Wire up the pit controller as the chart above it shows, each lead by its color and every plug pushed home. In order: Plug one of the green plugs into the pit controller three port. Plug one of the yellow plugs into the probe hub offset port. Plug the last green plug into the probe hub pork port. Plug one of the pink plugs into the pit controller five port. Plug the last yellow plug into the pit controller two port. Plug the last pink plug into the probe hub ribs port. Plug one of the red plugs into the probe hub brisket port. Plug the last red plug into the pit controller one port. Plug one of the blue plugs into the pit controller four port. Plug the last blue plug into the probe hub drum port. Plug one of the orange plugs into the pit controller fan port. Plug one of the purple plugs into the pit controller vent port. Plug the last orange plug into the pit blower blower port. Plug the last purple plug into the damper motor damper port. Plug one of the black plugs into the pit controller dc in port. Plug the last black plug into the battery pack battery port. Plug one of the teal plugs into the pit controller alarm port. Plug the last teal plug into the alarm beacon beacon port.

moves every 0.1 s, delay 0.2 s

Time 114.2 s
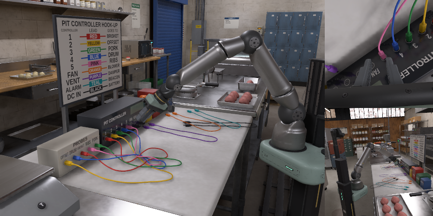C515 R473600565436576510441459431027e589512561

R521500551504502493500
R521501551503502493500
R521501551503502492500
R521501551504503492500
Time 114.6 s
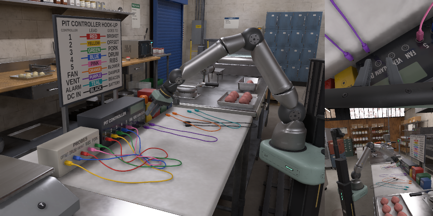C515 R482600588445582516435470430027e594509572

R521501551504503493500
R522501551504502493500
R522502551504502493500e505502520
R521503550504502493500e503503519
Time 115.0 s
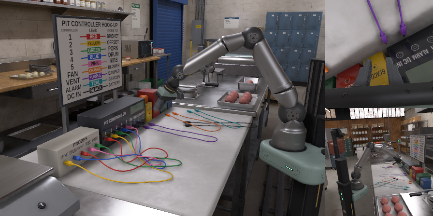C515 R492600610455586523430481431027e597508580

R521506550503502493500
R522510549503502493500
R520511544503502494500
R515510533503502495500
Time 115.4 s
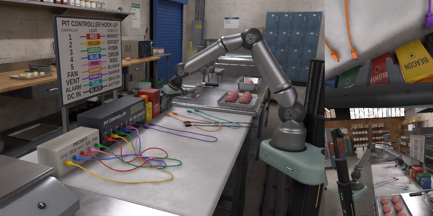C515 R502603633466590528426493433027e598510588

R509507520502501497500
R504503508
hold
hold
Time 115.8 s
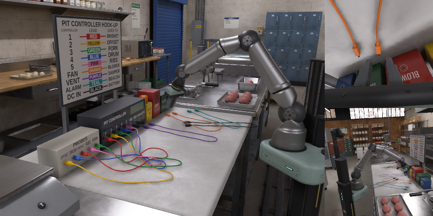C515 R508606645472591532425500434027e597512593

hold
R498512501500501499500
R496523503
R495525503
R497520503500501500500
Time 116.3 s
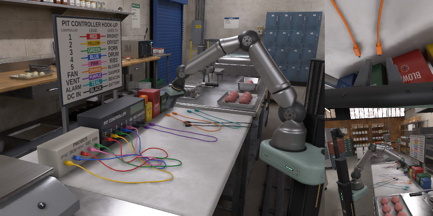C515 R507608646472591532425500434027e596513593

R498515502
R499509501
R500503500
hold
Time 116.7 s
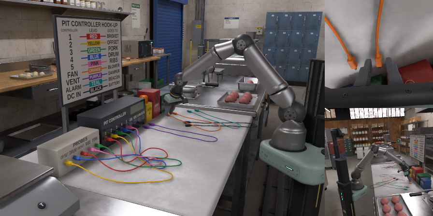C515 R506618647473591532424500435027e591517595

hold
R500500500500500500473
hold
hold
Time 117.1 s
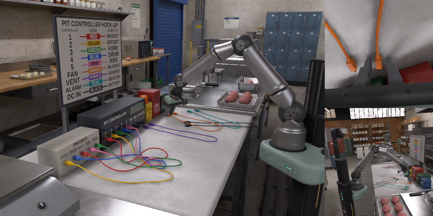C515 R506619647473591532424500435027e591517595

hold
hold
hold
R500487497501498500500
R500473493501495500500
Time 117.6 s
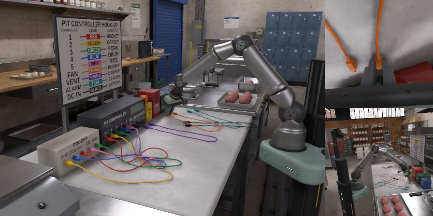C515 R506619647473591532424500435012e591517595

R500461488500492500500
R499457483499489500500
R495461471500487500500
R490471460500487500500e515489491
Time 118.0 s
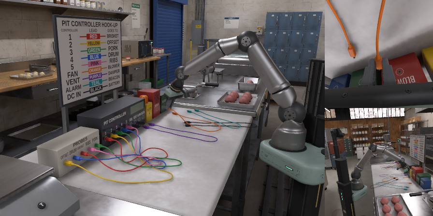C515 R506606643470591530430501428012e596513593

R487479454500487500500
R487484453500487500500
R484490450500489500500
R482496451500492500500
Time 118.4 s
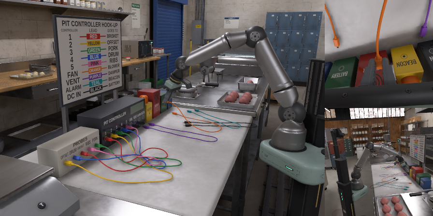C515 R501593625464590524446501416012e603507589

R480500452500495501500
R478503453499496501500
R478505453500497500500
R478506454500498500500
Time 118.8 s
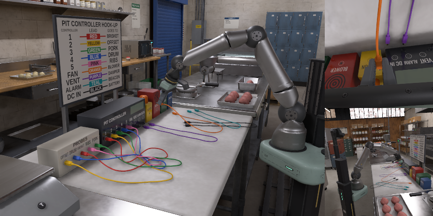C515 R493592603461590520456501410012e601507583

R477508454500498500500
R476513458500498500500
R475522464e473518490
R474529472500499501500
